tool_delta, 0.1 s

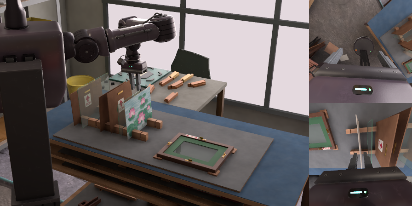R -81 778 1892, 8 100 -5, -87 9 48, 18. L -677 562 1810, 0 100 0, 96 0 27, 110. Base. Camera 1005, 0 41 91, 100 0 0

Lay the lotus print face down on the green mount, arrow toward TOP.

R500499511500500500501 L500500500500500500500 B500500500
